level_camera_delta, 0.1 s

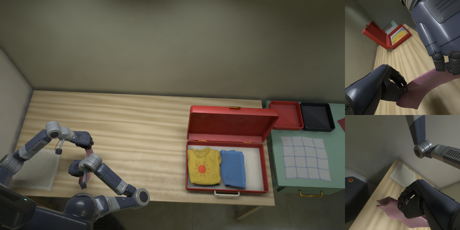R -453 1469 402, 1 100 0, -99 1 13, 1, tips 15 41 123, 20 56 125, 3 57 125, -12 53 122, -28 53 109. L -443 1471 560, -1 100 0, -100 -1 -4, 0, tips 17 -43 123, 21 -59 126, 4 -54 125, -13 -51 121, -28 -53 109. Base. Camera 2450, 2 89 46, 100 -3 0

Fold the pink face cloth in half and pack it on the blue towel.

R526492499500500500499t504528486i499483493m501492497r499500499l500500500 L526493500500500500500t502473486i499519492m500506497r500500500 B500500500
